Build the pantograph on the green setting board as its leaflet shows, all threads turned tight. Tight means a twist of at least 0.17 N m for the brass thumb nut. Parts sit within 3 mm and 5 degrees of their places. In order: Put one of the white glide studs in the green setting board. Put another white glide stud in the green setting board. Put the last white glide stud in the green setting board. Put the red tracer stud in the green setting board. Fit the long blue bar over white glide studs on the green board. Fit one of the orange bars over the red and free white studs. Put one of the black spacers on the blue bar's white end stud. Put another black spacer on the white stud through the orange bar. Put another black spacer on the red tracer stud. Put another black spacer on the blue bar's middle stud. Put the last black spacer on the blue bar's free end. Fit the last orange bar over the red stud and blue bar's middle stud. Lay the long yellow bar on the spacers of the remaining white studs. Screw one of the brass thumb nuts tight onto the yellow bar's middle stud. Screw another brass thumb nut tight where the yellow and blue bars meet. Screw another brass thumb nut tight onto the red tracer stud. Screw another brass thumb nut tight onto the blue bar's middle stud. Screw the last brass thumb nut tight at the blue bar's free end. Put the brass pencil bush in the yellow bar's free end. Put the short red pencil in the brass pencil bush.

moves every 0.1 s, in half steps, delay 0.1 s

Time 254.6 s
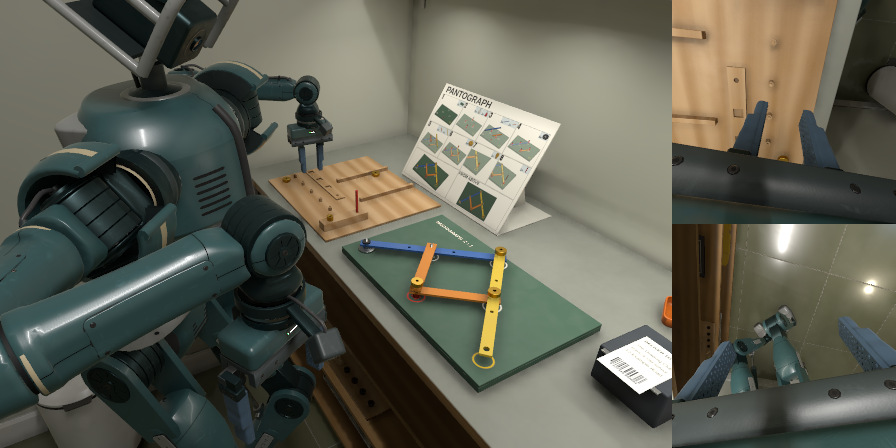C531 R483612344500600501443501418110e422565300 L479640559500600501408500461035e405581553

L469514621502446500500e500506500
L458518611502444500500e498508498
L444528588502436500500e489514490
L434538563502432500500e480518483
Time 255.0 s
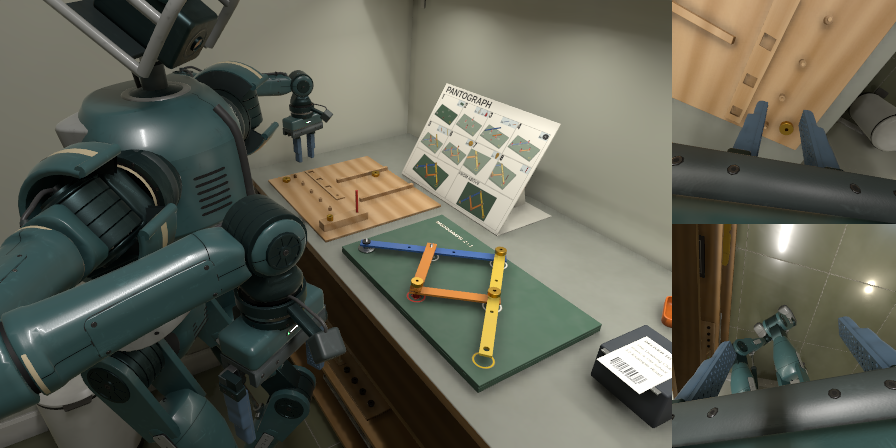C531 R483612344500600501443500418110e422565300 L472643585499600501431500427035e404582552

L441548529502442500500e475508480
L453554503500454500500e474490482
L469548491500470500500e485478492
L485536490502486500500e496480499
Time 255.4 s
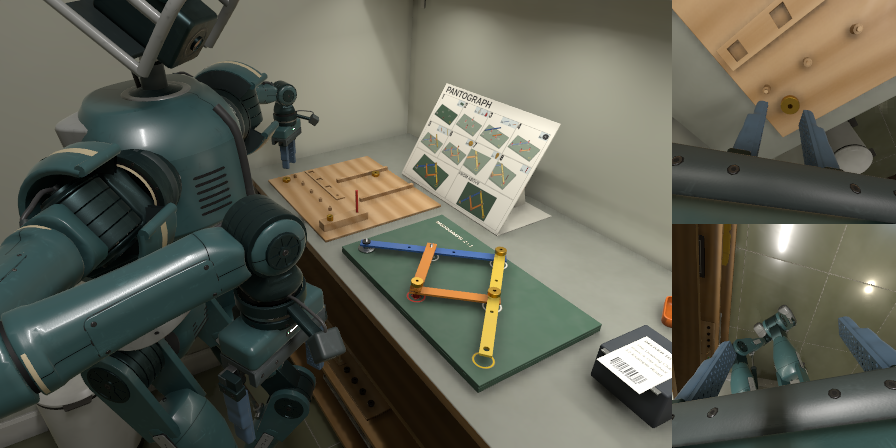C531 R483612344500600501443500418110e422565300 L459653593499600501470501405035e400583549

L497520493e502490502
Le502494502
hold
hold
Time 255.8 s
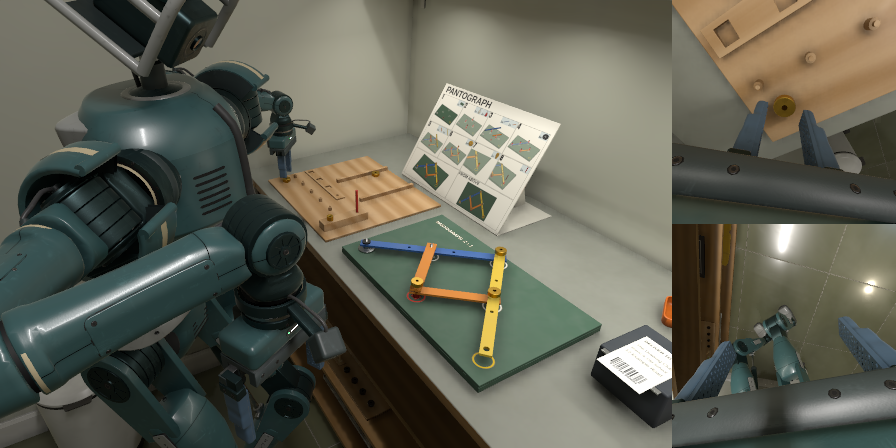C531 R483612344500600501443500418110e422565300 L457658591499600502476501403035e399580549

L502516500e509494507
L502532500e514488512
L500530500e514488512
L500520498e511486510
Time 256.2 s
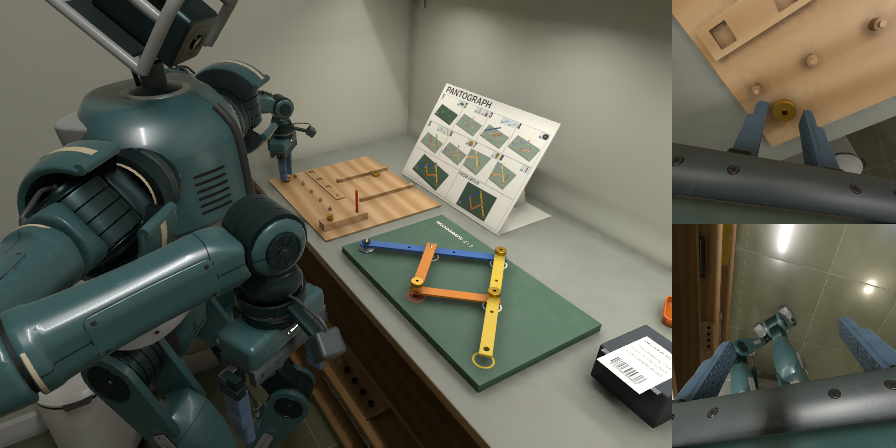C531 R483612344500600501443500418110e422564300 L457662591499600502476501403035e401579550

L500510498
hold
hold
hold
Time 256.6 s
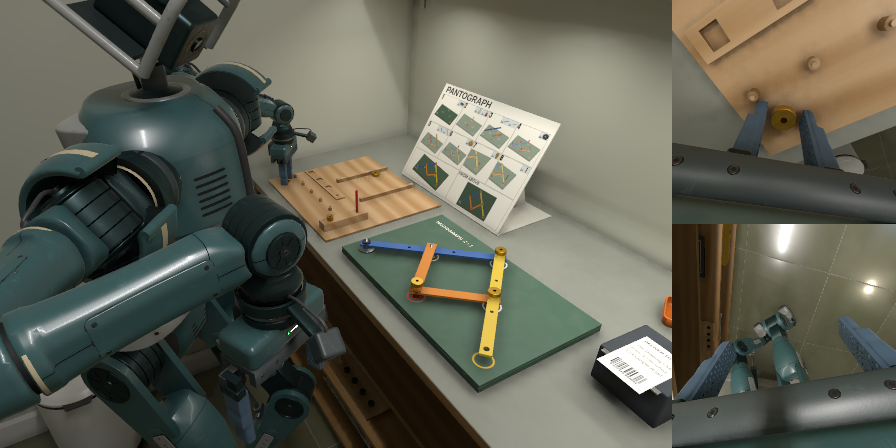C531 R483612344500600501443500418110e422565300 L457664591499600502475501403035e402577551

L500500500500500500465
hold
hold
hold
L500494502
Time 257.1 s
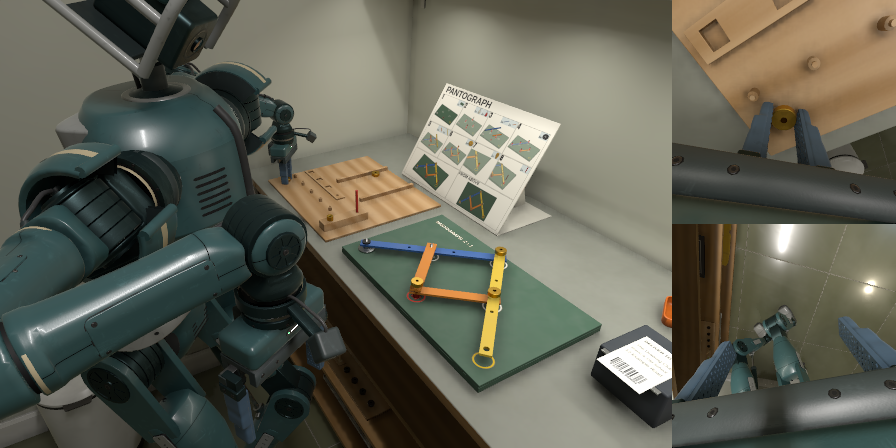C531 R483612344500600501443500418110e422565300 L457664591499600502475501403024e402577551

L500472502e501468504
L504448503500498500500e509434505
L529432507500488500500e524432514
L558428503498476500500
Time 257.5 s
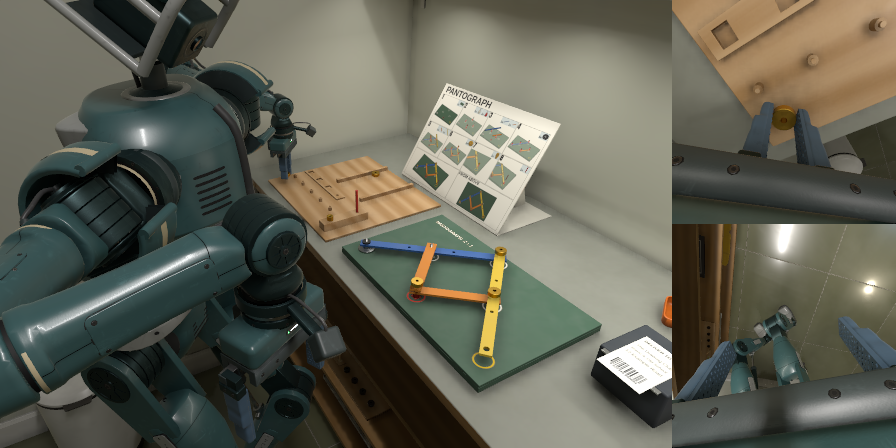C531 R483612344500600501443500418110e422565300 L457659591499600502476502403024e403570552

L574446469498472500500
L573472424500472500500
L561484392500476500500
L543490377500480500500e510492504
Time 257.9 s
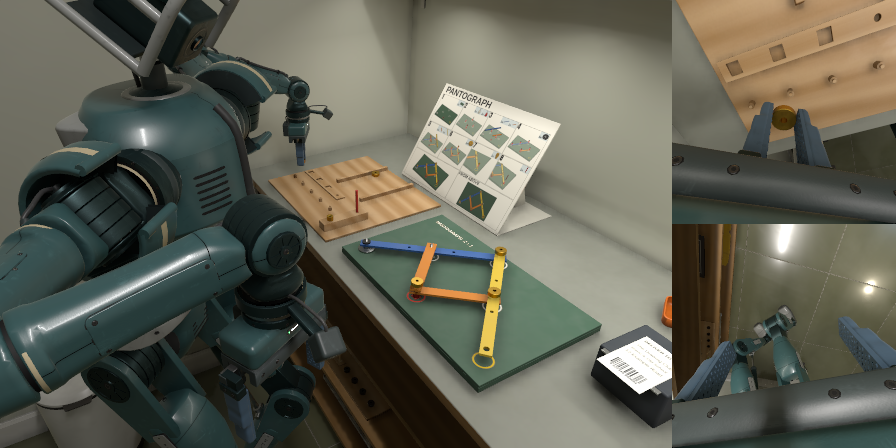C531 R483612344500600500443500418110e422565300 L472647584499600501495501400024e409562555

L529494369498484500500e504496501
L522494370498484500500e511498506
L539496381498482500500e537512522
L565498393498478500500
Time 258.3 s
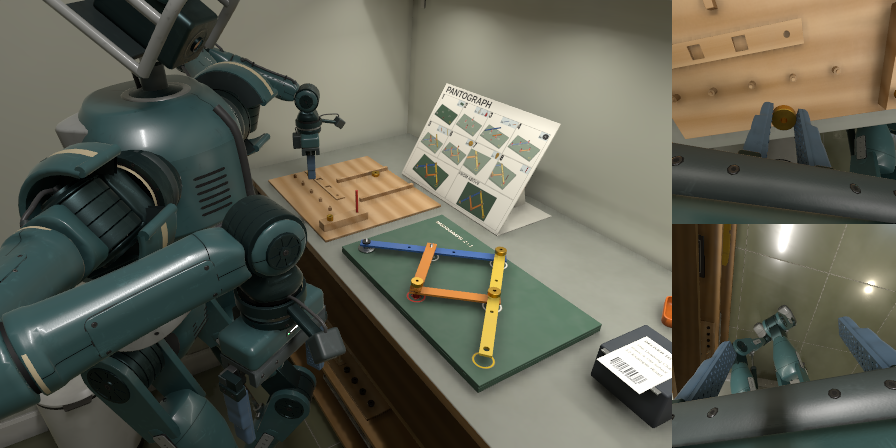C531 R483612344500600501443500418110e422565300 L480646556499600501509501400024e411561556

L582500403500476500500
L590498405500476500500
L587500398498474500500e639542528
L576502390498474500500
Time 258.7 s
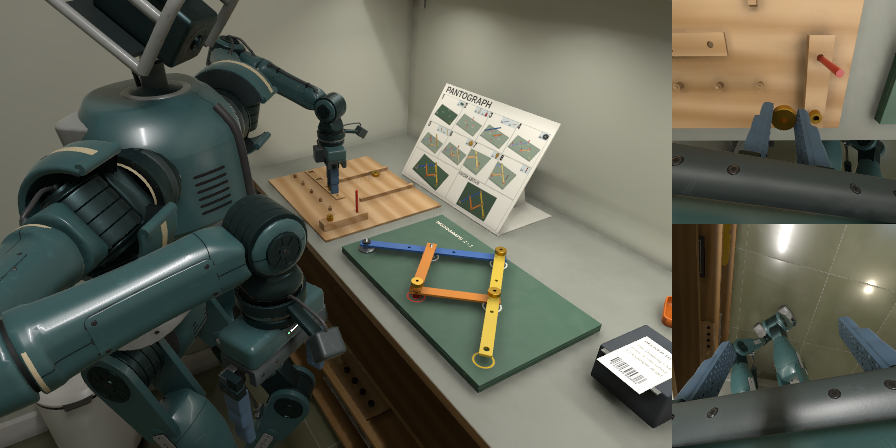C531 R483612344500600501443500418110e422565300 L497645533499600501526501403024e434566565

L565502385500472500500
L561502382500472500500
L579504395500470498500
L603506413500470498500
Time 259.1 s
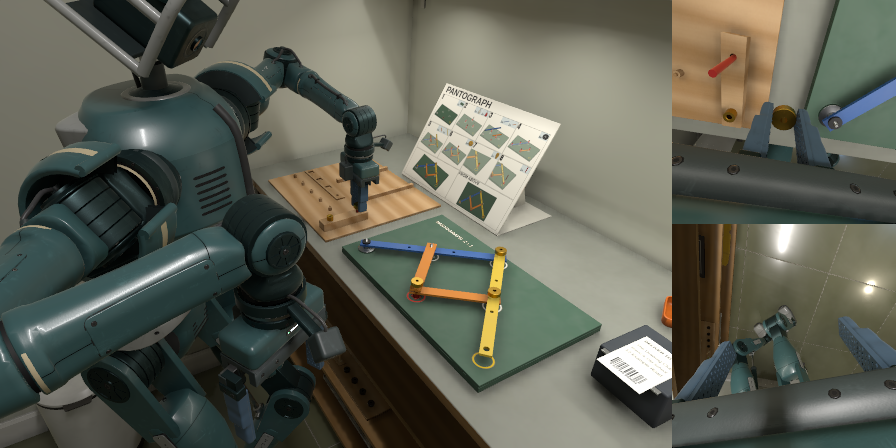C531 R483612344500600500443500418110e422565300 L512646508499600501545501411024e467574565

L613508422498472500500
L612508428498474498500e608512432
L601510439498476498500e585508436
L587510451500480498500
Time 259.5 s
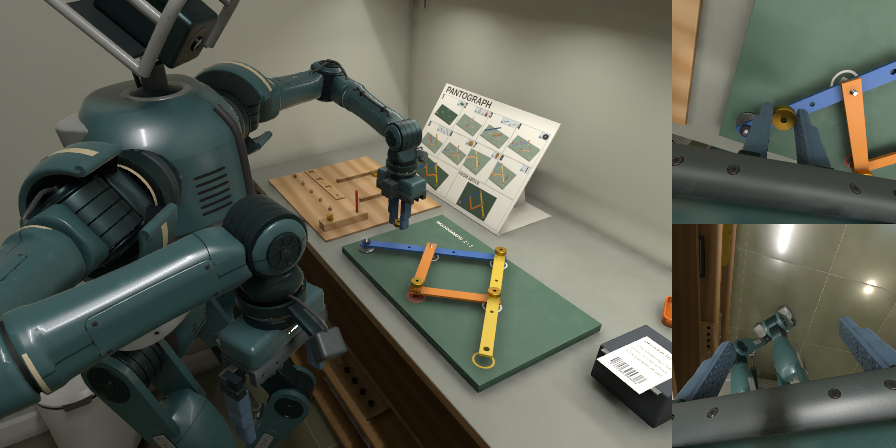C531 R483612344500600500443500418110e422565300 L536648490499600500563501422024e495579552

L560514469500488498500
L539514482498492498500
L519510493
L506504499
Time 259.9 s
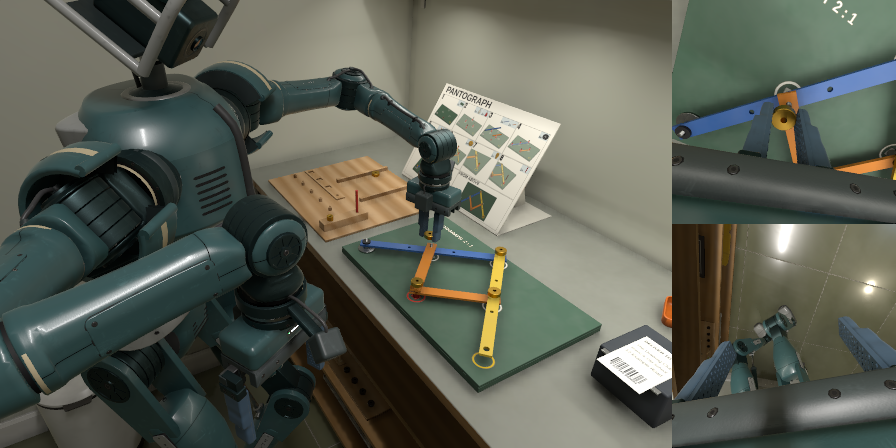C531 R483612344500600501443500418110e422565300 L550651482500600500571500430024e506581541

hold
hold
L500502500
L500508500
L500510500
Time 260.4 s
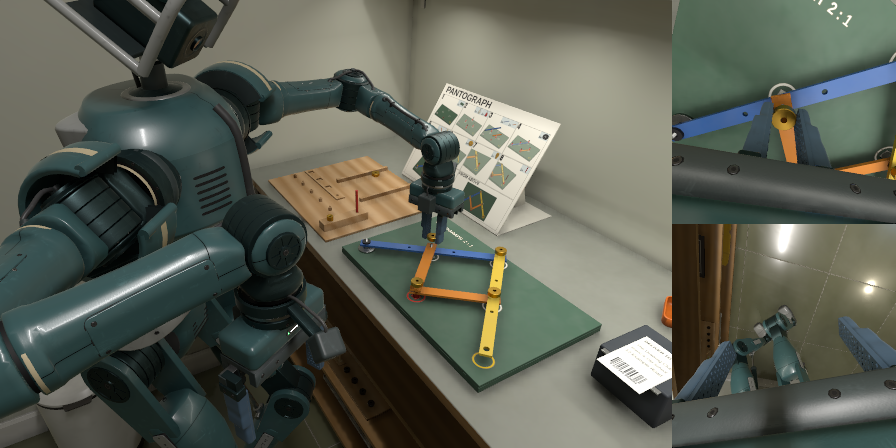C531 R483612344500600501443500418110e422565300 L551652481500600500571500430024e506582541

L500510502
L500510500
L500512500
L500508500
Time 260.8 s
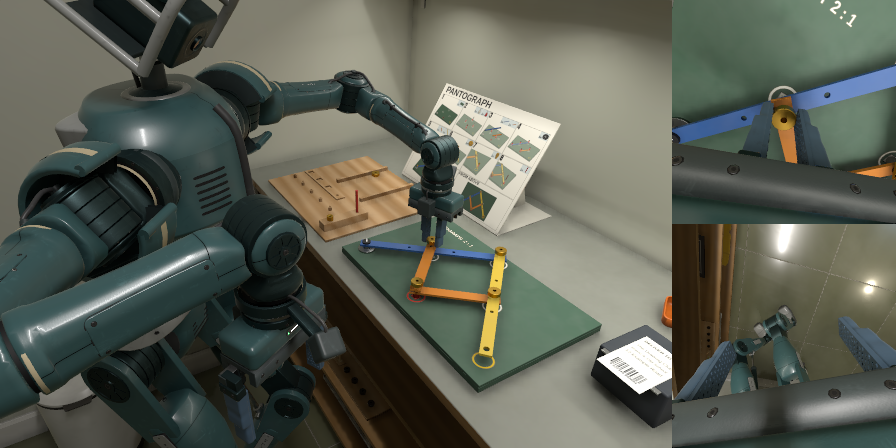C531 R483612344500600501443500418110e422565300 L551654481500600500571500430024e506583541

hold
L500500500
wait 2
L500500500500546500500
L500500500500592500500
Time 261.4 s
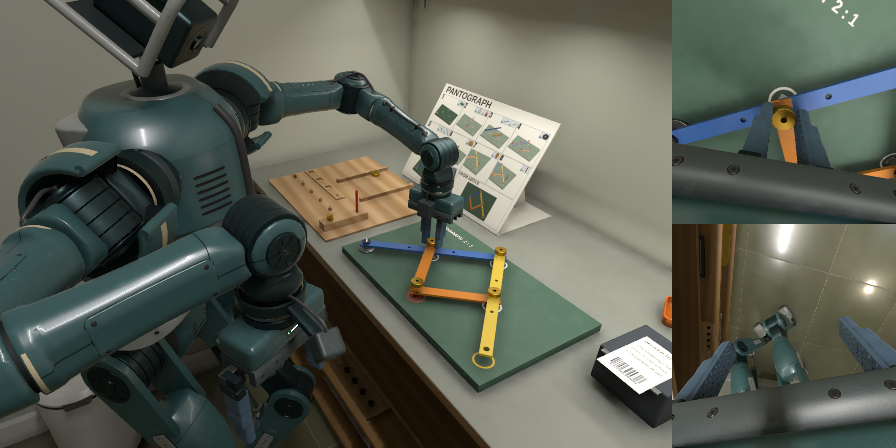C531 R483612344500600501443500418110e422565300 L551655482500600500568500427024e506583541

L502500498500610500500e502494498
L502500498500612500500
L500500498500612498500
L500500500500612498500e500492502
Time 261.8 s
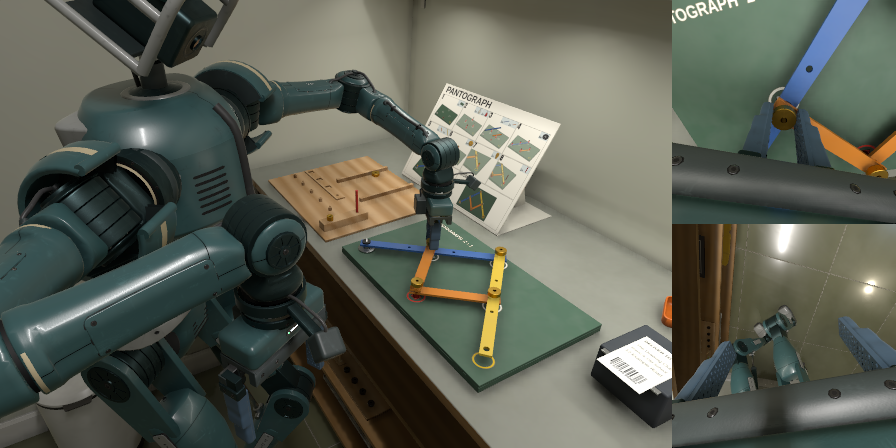C531 R483612344500600501443500418110e422565300 L551655481500600500492500400024e507582540

L500500500500610500500
L500500500500610500500
L500500500500612500500
L500500500500612500500e502494498
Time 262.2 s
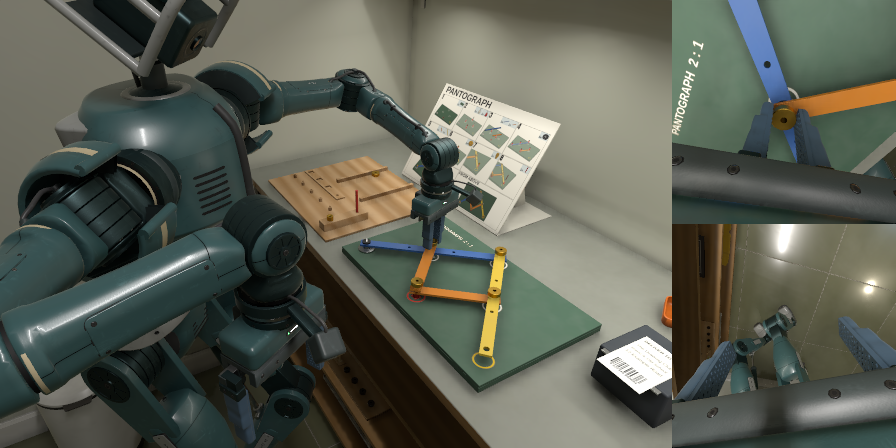C531 R483612344500600501443500418110e422565300 L551655481500600500421500439024e507582540

L500500500500610500500
L500500500500612500500
L500500500500610500500e502494498
L500500500500610498500
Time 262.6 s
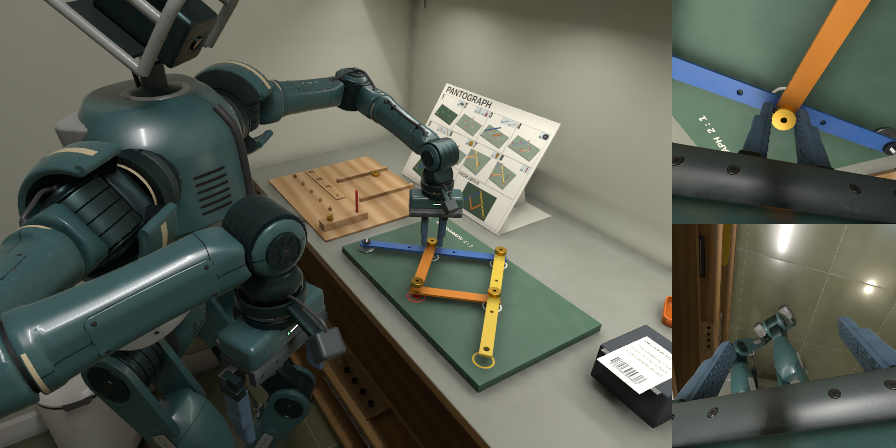C531 R483612344500600501443500418110e422565300 L550655481500600500402500519024e507581540

L500500500500610498500
L500500500500612500500
L500500500500612500500e502492498
L500500500500612500500
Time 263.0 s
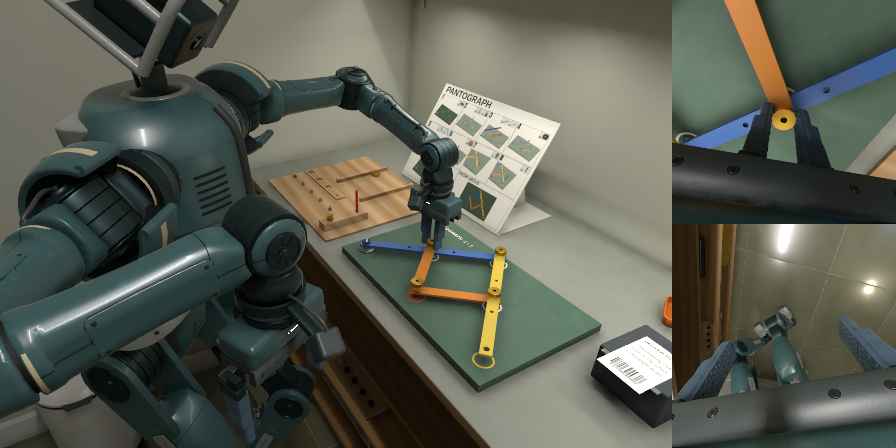C531 R483612344500600501443500418110e422565300 L550655481500600500449500586024e507580540

L502500500500610500500
L502502502500612500500
L502500502498610498500e500496500
L502500500500604498500
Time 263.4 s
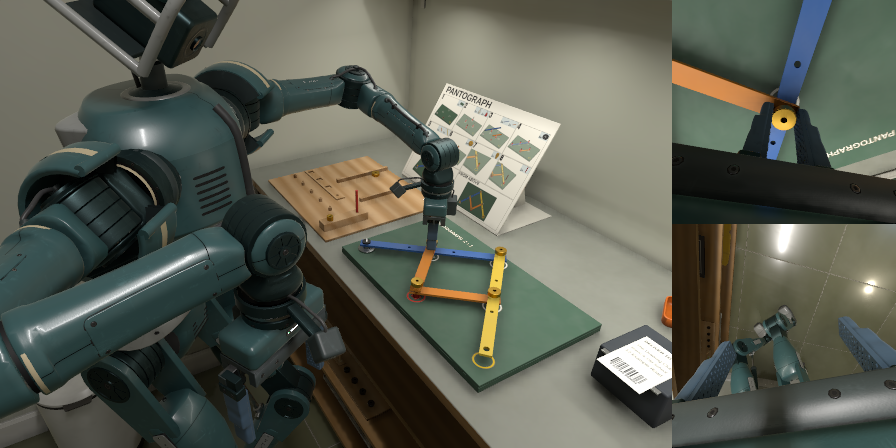C531 R483612344500600501443500418110e422565300 L550655481499600500531500595024e507580540

L502500500500564498500
L502500500500524500500
hold
hold
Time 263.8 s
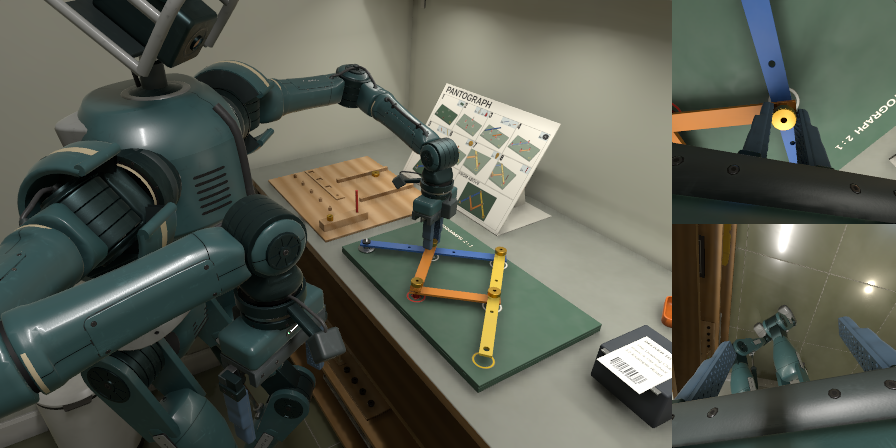C531 R483612344500600501443500418110e422565300 L550655481499600500565500576024e507579540

L500500500500500498510
L500500500500500498509
L500502500500500500500
hold
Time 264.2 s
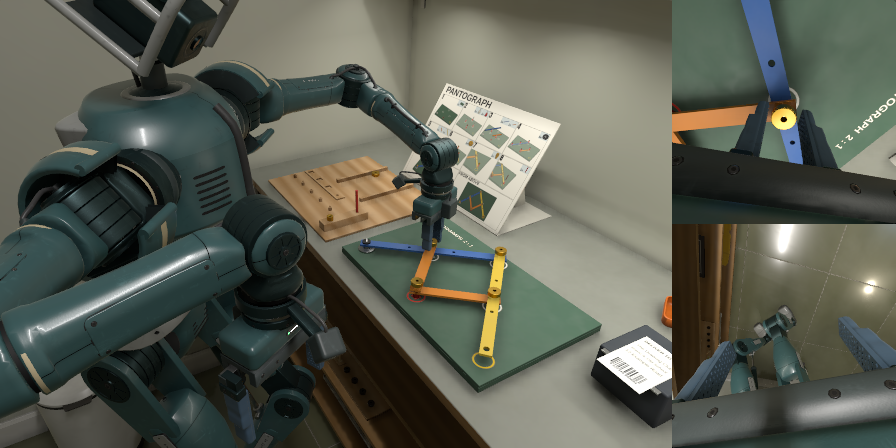C531 R483612344500600501443500418110e422565300 L550655481500600500565500576033e507579540

L500500500500492500500
L500500500500452500500
L500500500500408500500e500498500
L500500500500388500500
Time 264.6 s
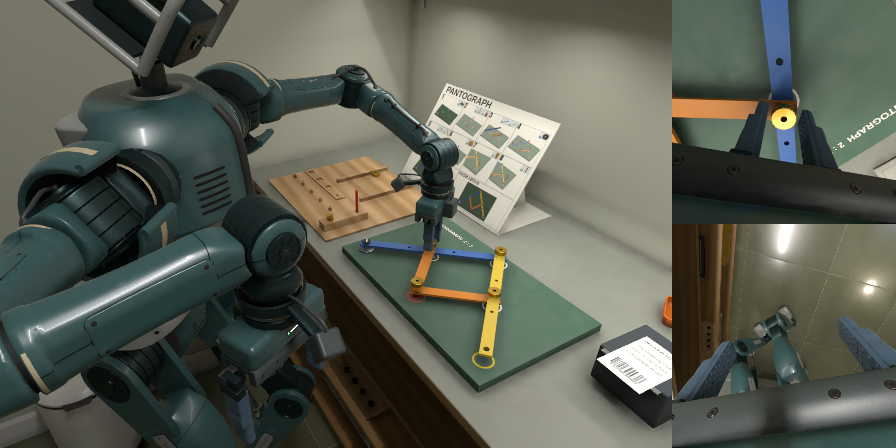C531 R483612344500600501443500418110e422564300 L550655481500600500534500594033e507579540

L500500500500384500500
L500500500500384500500
L500498500500384500500e500502500
L500500500500384500500
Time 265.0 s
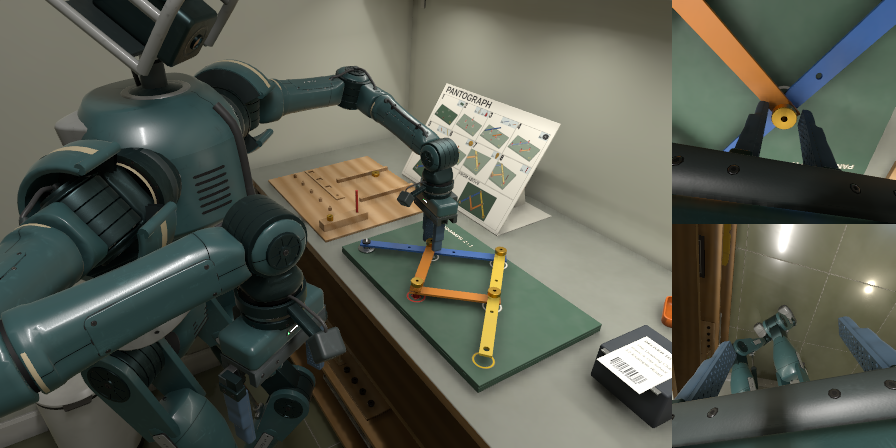C531 R483612344500600501443500418110e422564300 L551655481500600500459500591033e507580540

L500500498500384500500
L500500500500384500500e500502500
L500500500500384500500
L500498500500384500500
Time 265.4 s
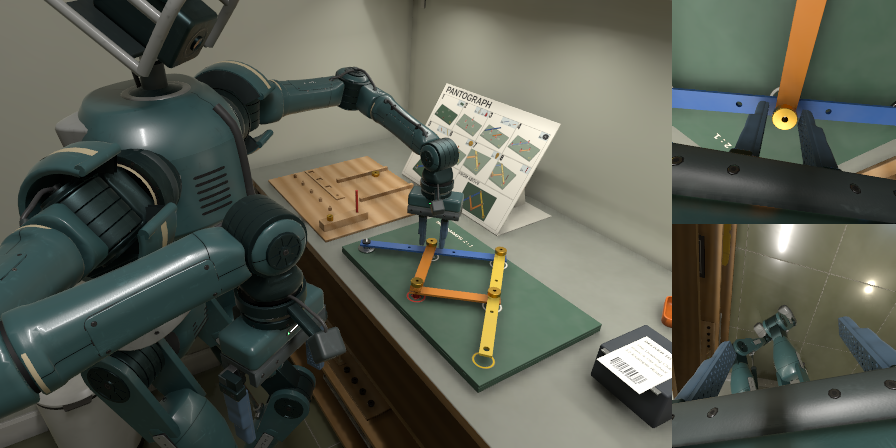C531 R483612344500600501443500418110e422565300 L551655481500600500404500527033e507581540

L500498500500384500500e500500500
L500500500500384500500
L500500500500384500500
L500502500500384500500e500502500
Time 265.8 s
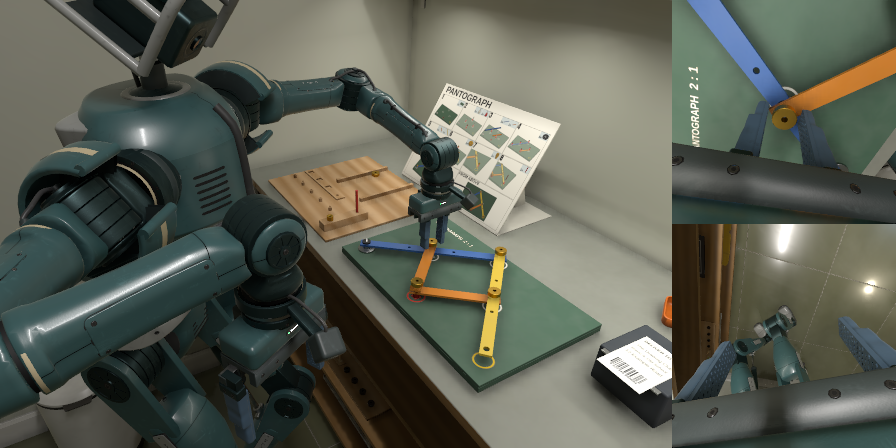C531 R483612344500600501443500418110e422565300 L550655481500600500425500434033e507582540

L500500500500384500500
L500498500500386500500
L500500500500386500500
L500500500500384500500e500500500
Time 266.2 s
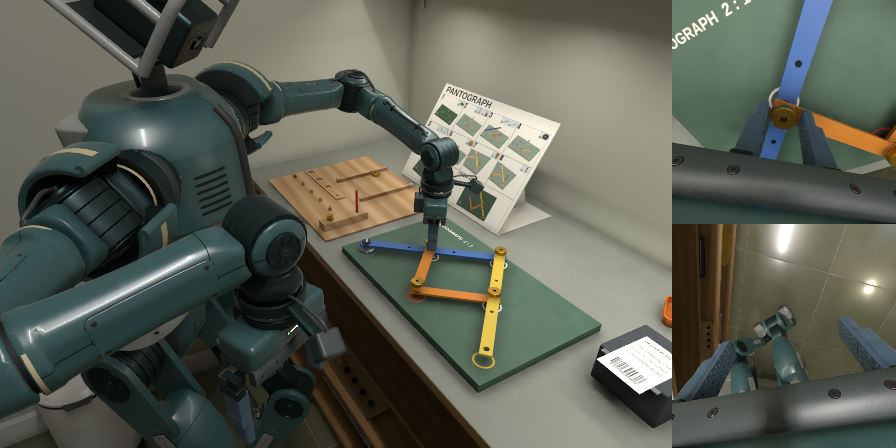C531 R483612344500600501443500418110e422565300 L551655481500600500491500400033e507582540

L500500500498384500500
L500500500498382500500
L500500500500384500500
L500500500500384500500e500500500
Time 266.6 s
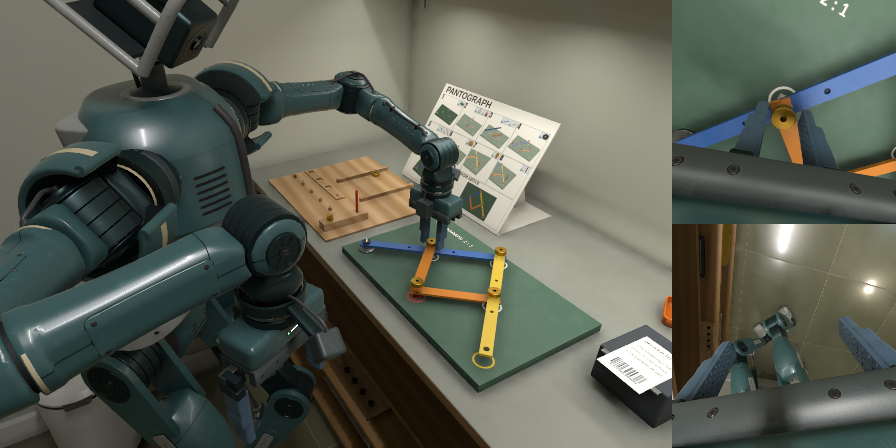C531 R483612344500600501443500418110e422565300 L551655481500600500571500430033e506583541

L500500500500384500500
L500500500500384500500
L500500500500394500467
L500500500500432500500
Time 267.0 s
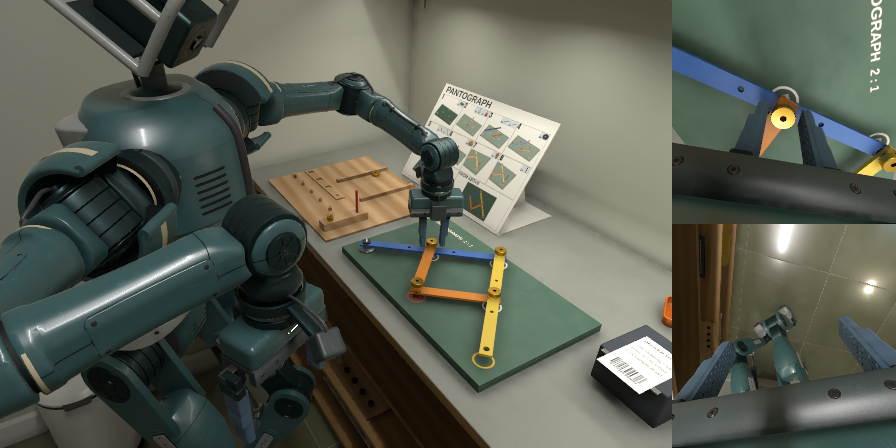C531 R483612344500600501443500418110e422565300 L550655481500600500600500509033e506584540

hold
L500500500500496500500
L500500500500508500500
L500502500500550500500e502490500
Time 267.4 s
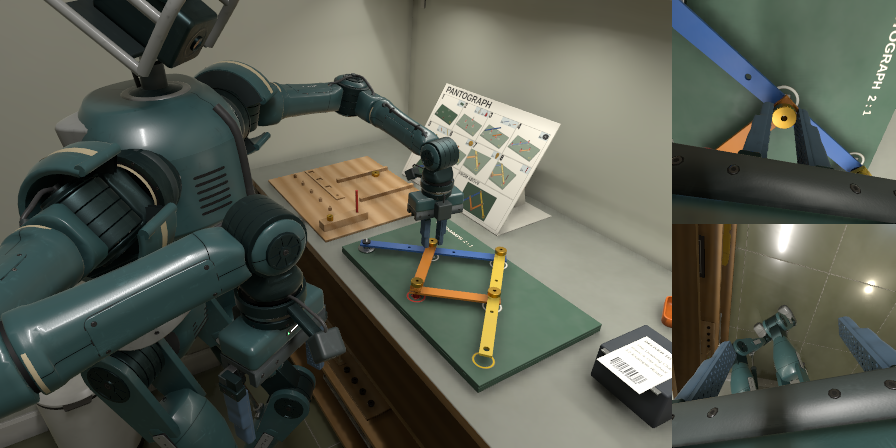C531 R483612344500600501443500418110e422565300 L551655481500600500596500528024e506585540

L500502500500592500500
L500502500500612500500
L500502500500616500500
L500502500500618500500
